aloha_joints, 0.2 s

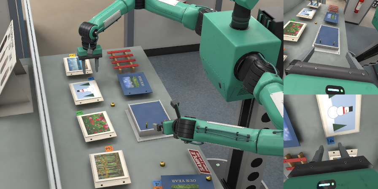R joints 98 53 -104 93 -85 81 -52, 625 -338 74, 0 1 -100, 100 3 0, 50. L joints 109 80 -122 128 140 -44 107, 416 215 123, -1 -84 -54, -100 1 0, 110. Torso joints 624. Base. Camera 924 1451 1170, -25 -79 -57, -96 28 3
[1.904, 1.396, -2.137, 2.227, 2.439, -0.767, 1.860, 1.00, 1.703, 0.925, -1.810, 1.624, -1.489, 1.422, -0.916, 0.45, 0.624, 0.000, 0.000, 0.000]

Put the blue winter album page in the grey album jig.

[1.904, 1.397, -2.137, 2.228, 2.438, -0.768, 1.860, 1.00, 1.704, 0.925, -1.809, 1.625, -1.489, 1.424, -0.915, 0.45, 0.624, 0.000, 0.000, 0.000]
